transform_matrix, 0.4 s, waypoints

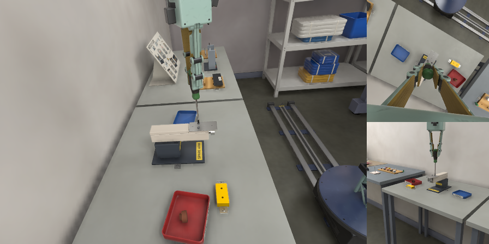R 909 116 306, 0 0 -100, -35 93 0, 30. Camera 882 706 570, 11 -80 -58, -99 -6 -11
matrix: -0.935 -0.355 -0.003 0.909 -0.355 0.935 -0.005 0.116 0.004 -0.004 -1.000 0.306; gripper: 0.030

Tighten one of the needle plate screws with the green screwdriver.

matrix: -0.544 -0.839 0.001 0.909 -0.839 0.544 -0.005 0.116 0.004 -0.004 -1.000 0.307; gripper: 0.022
